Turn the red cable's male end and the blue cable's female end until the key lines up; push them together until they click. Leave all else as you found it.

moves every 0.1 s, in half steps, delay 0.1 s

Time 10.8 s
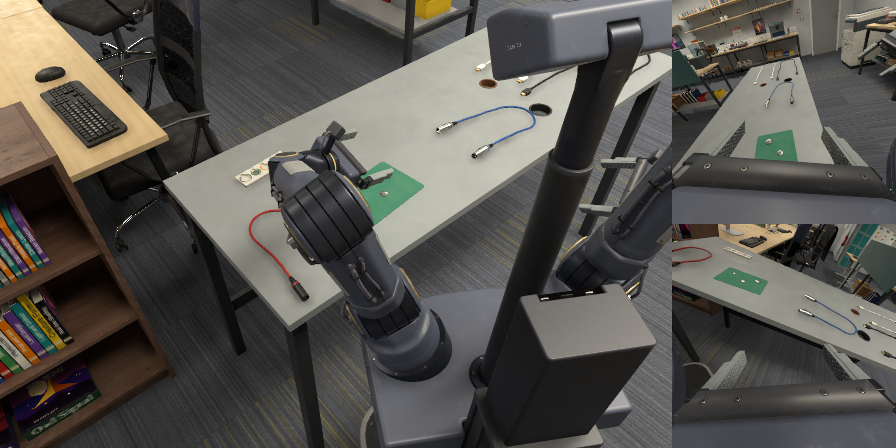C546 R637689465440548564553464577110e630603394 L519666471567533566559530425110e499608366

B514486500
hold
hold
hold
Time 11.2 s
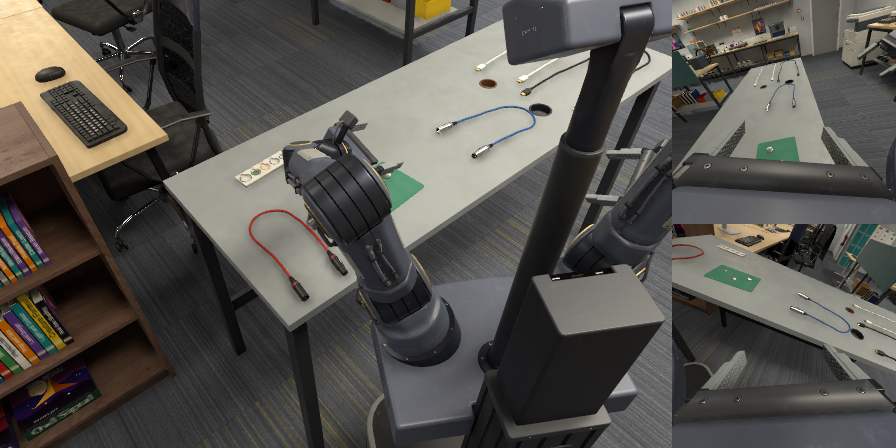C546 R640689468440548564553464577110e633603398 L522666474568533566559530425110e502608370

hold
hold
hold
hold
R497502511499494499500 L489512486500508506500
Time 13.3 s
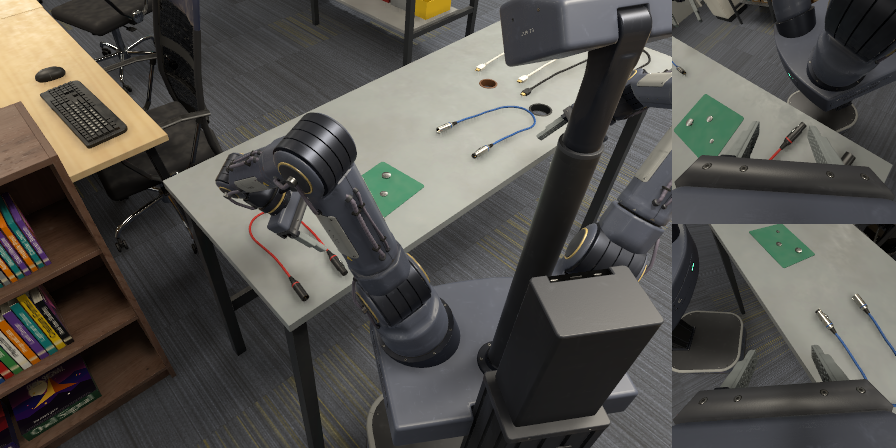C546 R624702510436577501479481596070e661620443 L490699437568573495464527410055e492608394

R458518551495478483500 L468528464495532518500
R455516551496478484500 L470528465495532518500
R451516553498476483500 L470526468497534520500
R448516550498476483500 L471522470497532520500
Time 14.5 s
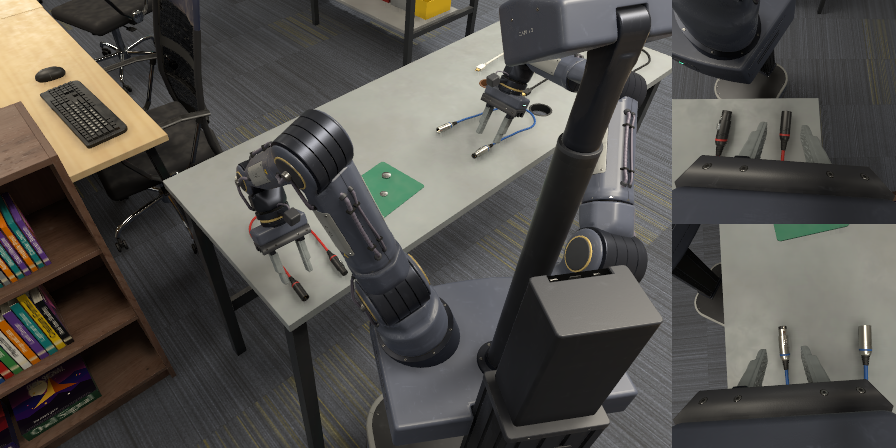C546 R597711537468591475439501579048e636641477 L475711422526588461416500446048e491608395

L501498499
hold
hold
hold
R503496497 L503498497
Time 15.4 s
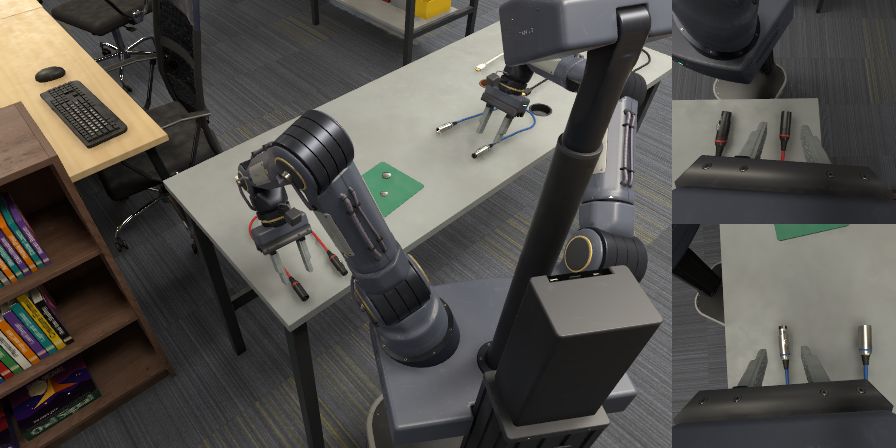C546 R598711536468591475439500579048e636641477 L475711422525588461416500446048e492608395

R492538491 L500536489
R493542493 L500540489500502500500
R496534496e507514507 L500532492
R499526496 L502526493500500500500
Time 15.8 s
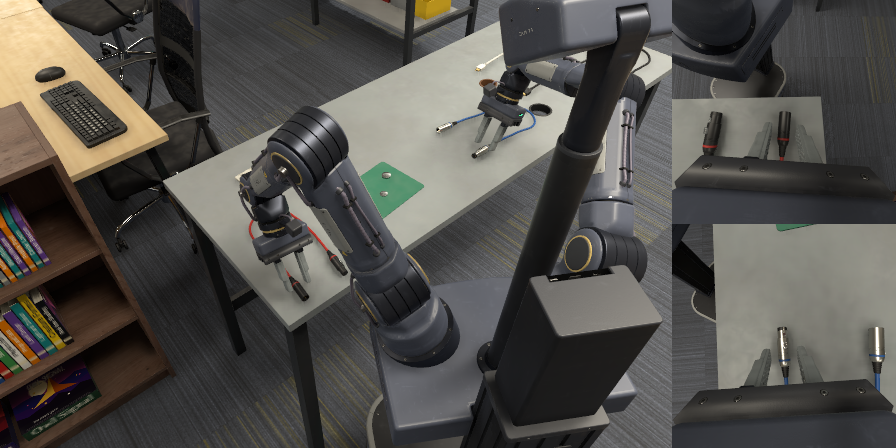C546 R596719535468591475438500579034e637643478 L475719420525588460415500447034e489609400

R499520496 L502520496
L501510499
hold
R501498499
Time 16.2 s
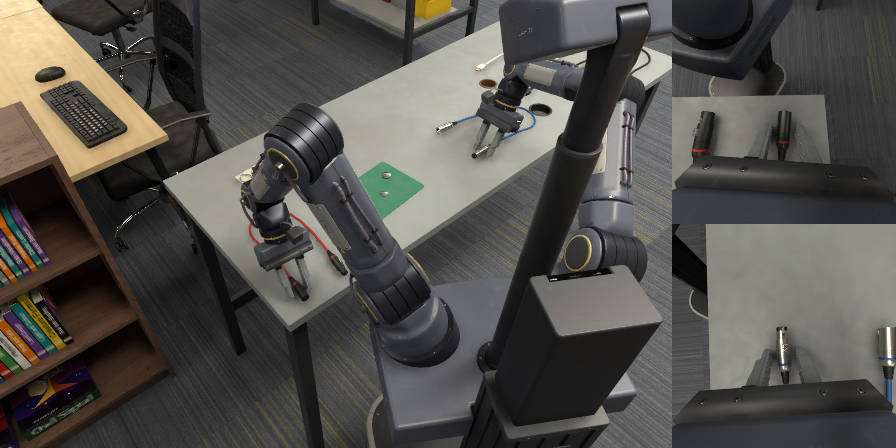C546 R596722535468591475438500579034e637643479 L475722420525588460415500447034e488610402

hold
R501500499500500500466 L501500499500500500466
hold
hold
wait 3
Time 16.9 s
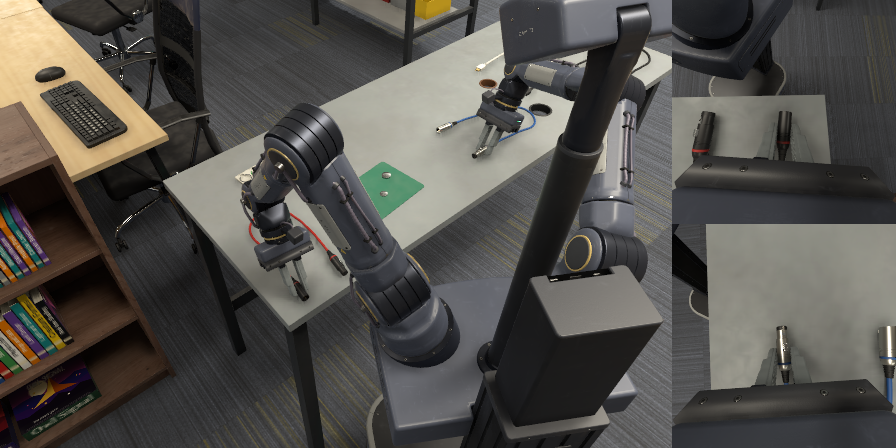C546 R596722535468591475438500579018e637644479 L475722420525588460415500447018e488610402

R499496499 L501494499
R497486494 L503478500500498503500
R493474490503500500500 L507460504498494504500
R488466481507502504500 L514454509494484508500
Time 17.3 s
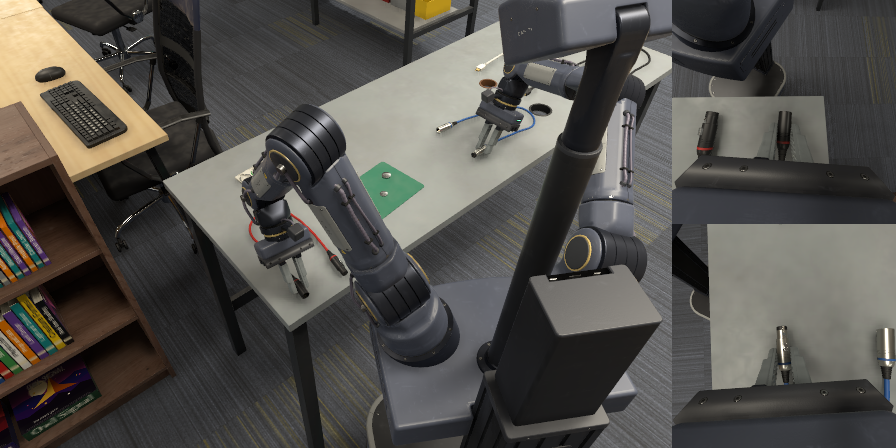C546 R595720534468591476438499579018e637642477 L476718421524588460416498445018e490609398

R479466473513502510500 L518458513490474513500
R472470468517502515500 L521468516487470515500
R468474464519502515500 L521476519486470514500
R466478461519504515500 L521480519486472514500
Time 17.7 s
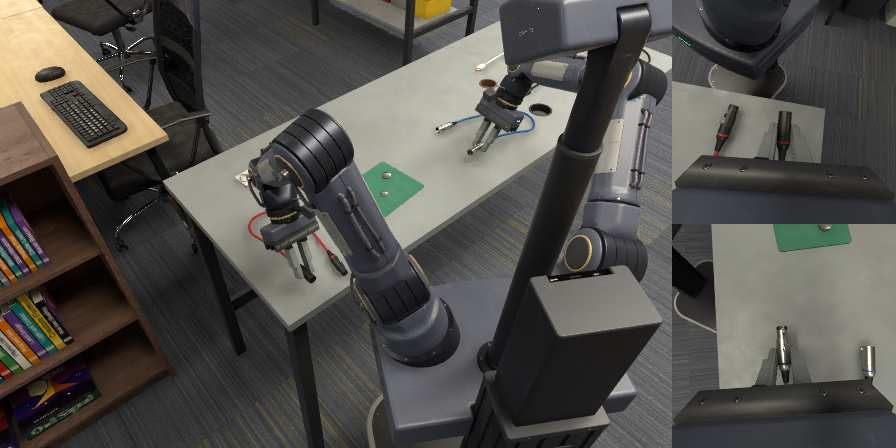C546 R589714528459590487440484579018e642632468 L480710425524587457431484430018e491608396

R466482458519504515500 L524482519486472514500
R466484458519502515500 L524484519486470511500
R466484458519502515500 L524486519484470510500
R464486457519502515500 L524488522483470511500
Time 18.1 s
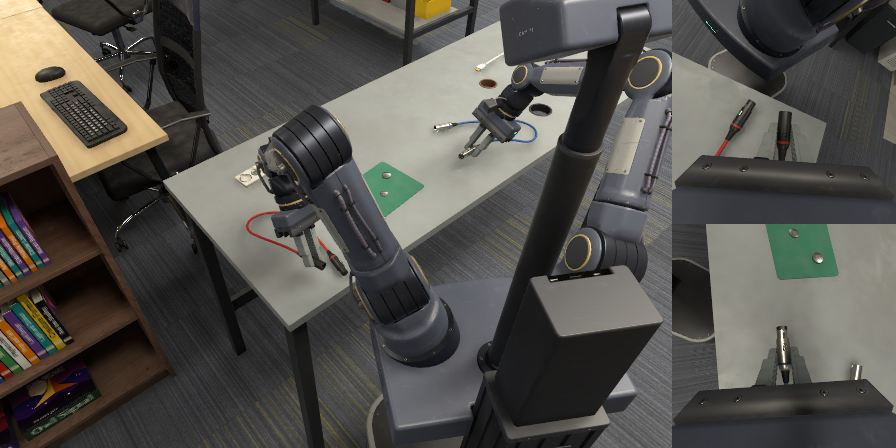C546 R582710519450586501445467577018e647624458 L485707429526584453449470419018e491608400

R463488455519502515500 L524490522481470509500
R461490457518504513500 L524492519483470508500
R461492457518504513500 L525492520483470508500
R463492455519502515500 L525492520481470507500
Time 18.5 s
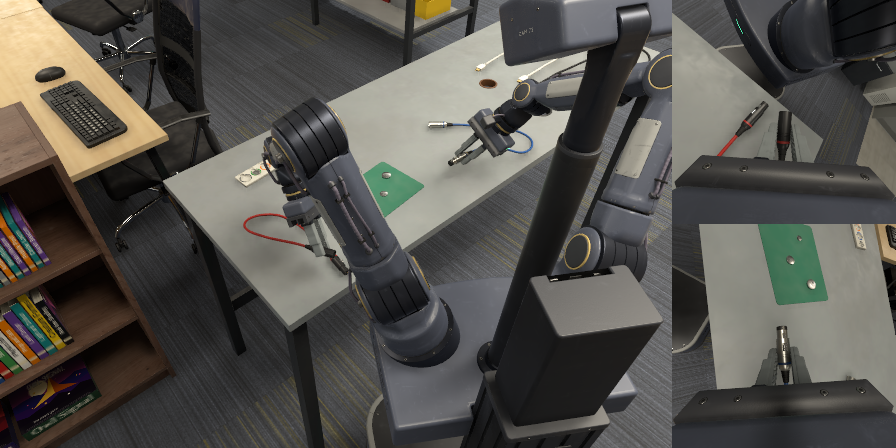C546 R573708510441580515451451572018e649619450 L490705434531579448471455415018e490609406

R466492458518502513500 L524494522482470504500
R468492461517502512500 L522496520483472502500
R474494470514502509500 L519496515486478503500
R485496481 L511496509493488501500
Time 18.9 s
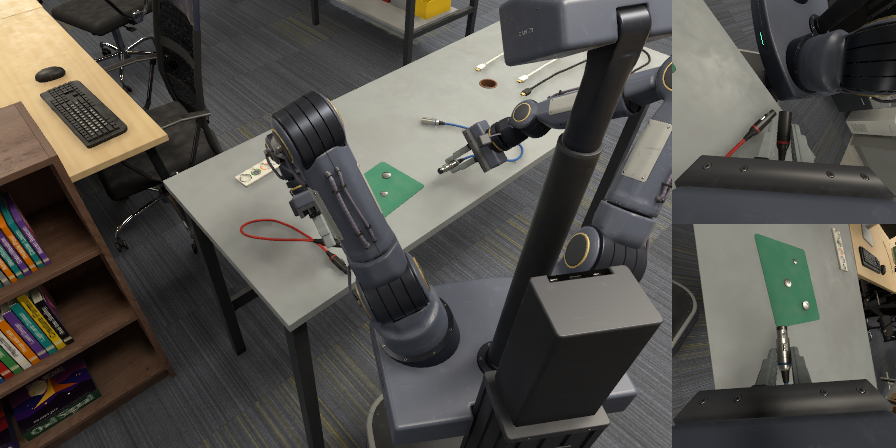C546 R566707502435572526457438566018e652618447 L495704439540573445490444418018e489611413

L504498502
hold
hold
hold
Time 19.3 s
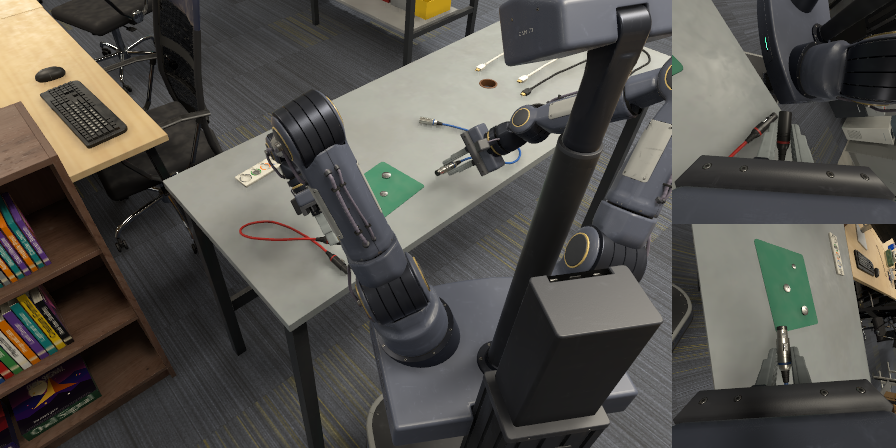C546 R565707501435571526458437565018e652618447 L495704439541573445491443418018e489611414

hold
hold
hold
hold
hold
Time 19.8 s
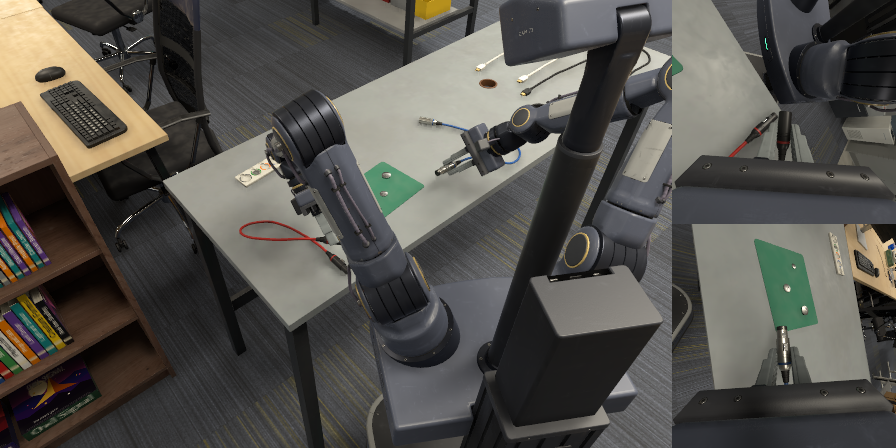C546 R565707501435571526457437565018e652618447 L495704439541573445491443418018e489611414

hold
hold
hold
hold
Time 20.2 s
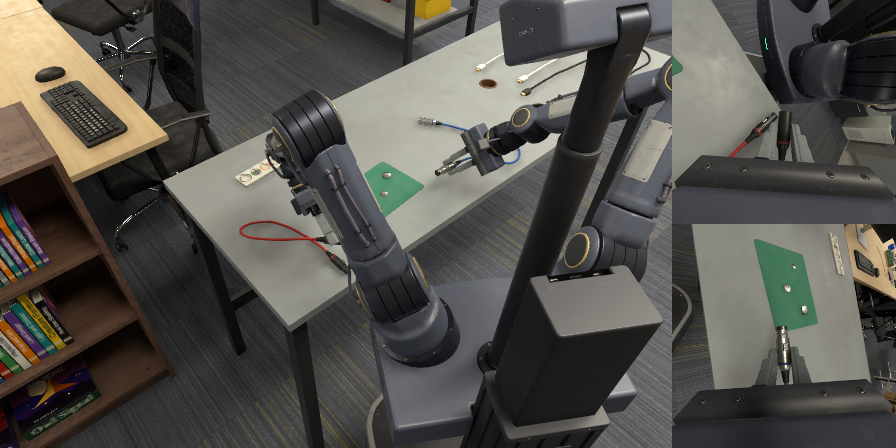C546 R565707501435571526457437565018e652618447 L495704439541573445491443418018e489611414

hold
hold
hold
hold
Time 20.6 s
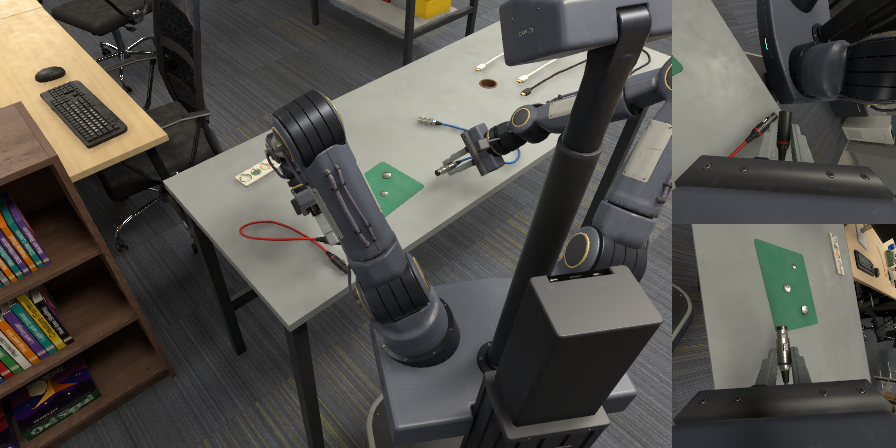C546 R565707501435571526457437565018e652618447 L495704439541573445491443418018e489611414

hold
hold
hold
hold
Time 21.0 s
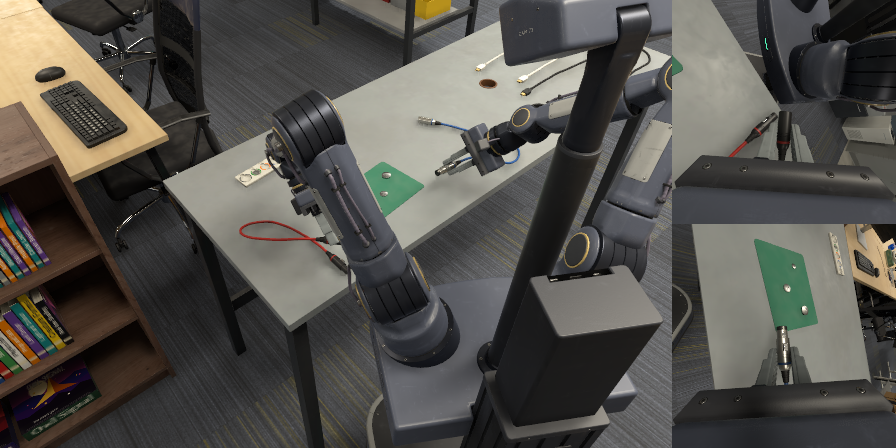C546 R565707501435571526457437565018e652618447 L495704439541573445491443418018e489611414

R486498483508500506500 L510498507493490501500
R470496465515502510500 L518498516487478501500
R460494455521502513500 L522498520482472501500
R454494449524502516500 L522498520480470500500
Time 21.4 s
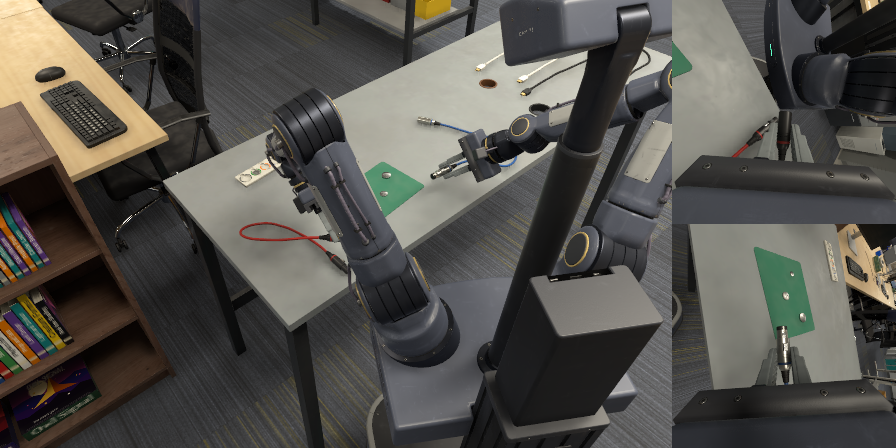C546 R559706496431564533462429559018e654619448 L498704442548568445502436423018e488613418

R456494448524504516500 L522498520480470497500
R455494447525504515500e484520541 L522498520480470497500
R452494447525502515500e463522552 L522498520480470497500
R447494445524502516500 L524500522482470495500
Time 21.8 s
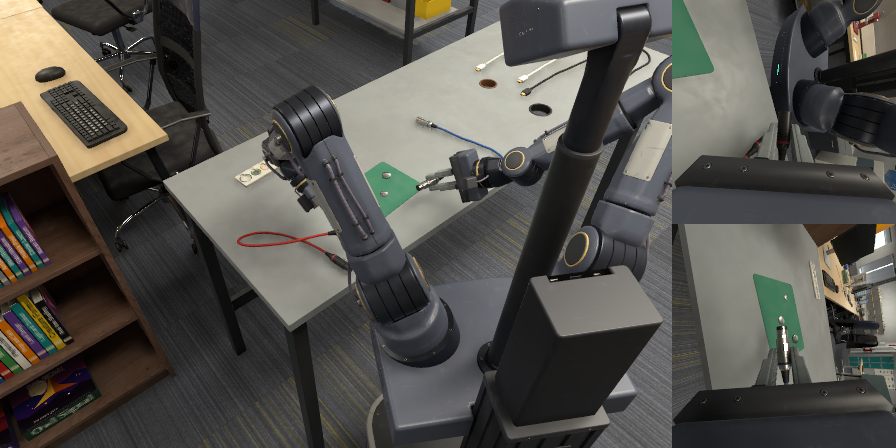C546 R549706484425549545472415545018e651624457 L503704447562559447516425436018e487616425

R446494446521502513500 L525500523482470493500
R446496446518502510500 L529502525482470493500
R452498452511502506500 L536504529485472493500
R460498461506502503500 L542504532487478493500
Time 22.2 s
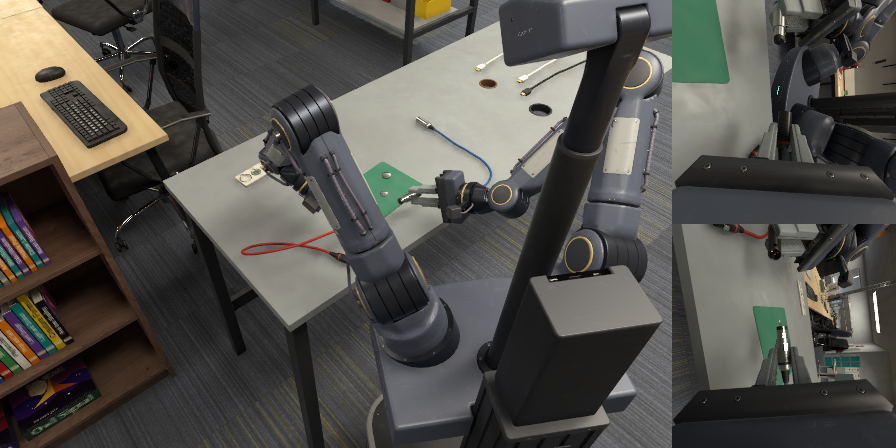C546 R538705473423537552479409535018e634630469 L509704453575548455525416451018e486619430

R468500470 L543504528493488496500
R478502480 L536502521
R487500490 L522500512500498500500
R496498496 L508500503
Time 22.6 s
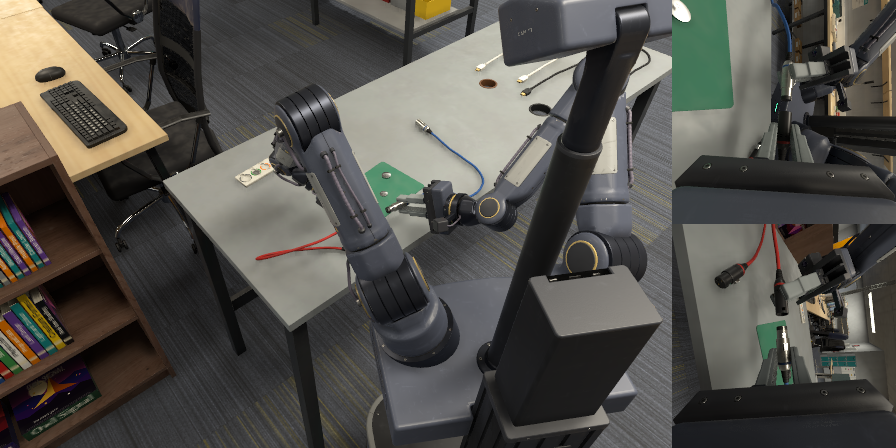C546 R532706469423536552480408534018e624631471 L517705458578545458525414456018e488620433

hold
hold
hold
hold
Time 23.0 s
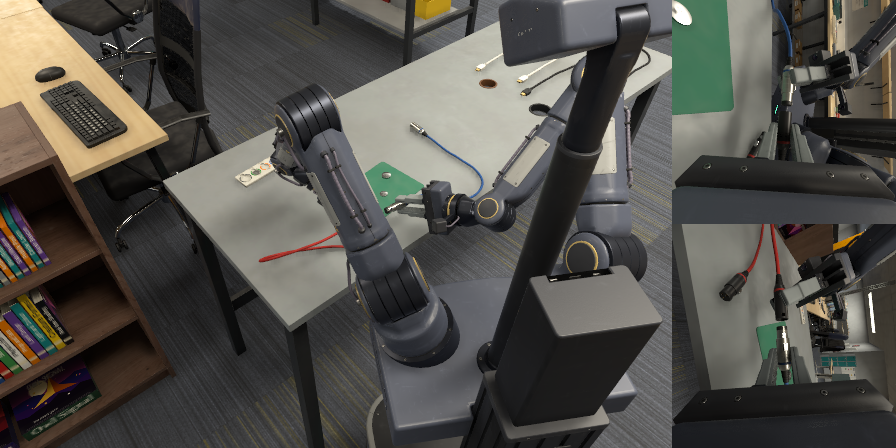C546 R532705469423536552480408534018e624631471 L517705458579545458526414456018e488620433

hold
hold
hold
hold
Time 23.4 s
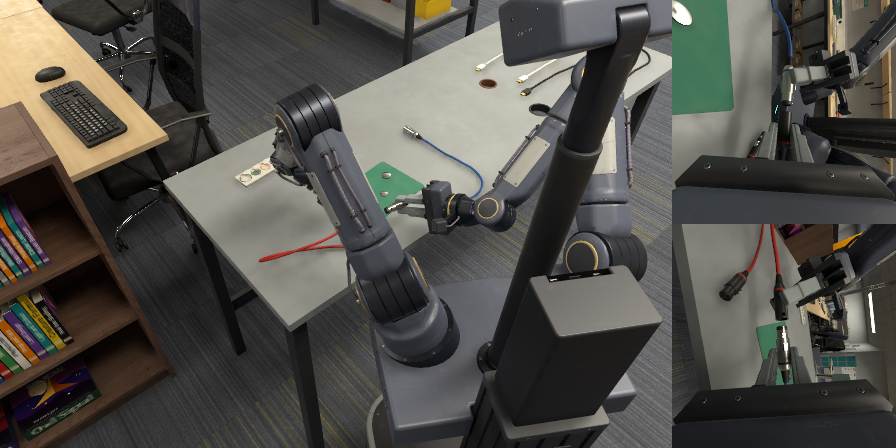C546 R532705469423536552480408534018e624631471 L517705458579545458526414456018e488620433

hold
hold
hold
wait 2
L506500500499500499500
